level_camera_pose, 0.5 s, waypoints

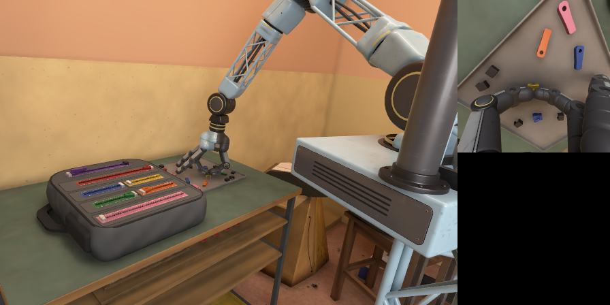R -37 448 1112, -10 100 0, -99 -10 -7, 0, tips 0 -12 157, 30 115 165, 0 9 160, -30 119 162. Base. Camera 1184, 3 30 95, 100 -9 0
R491612528490600500401490493000t500500500i500500500m500500500r500500500 B500500500

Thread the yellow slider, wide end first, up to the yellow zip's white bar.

R491608528490600500401490493000t500504499i500496502m500490495r500489508
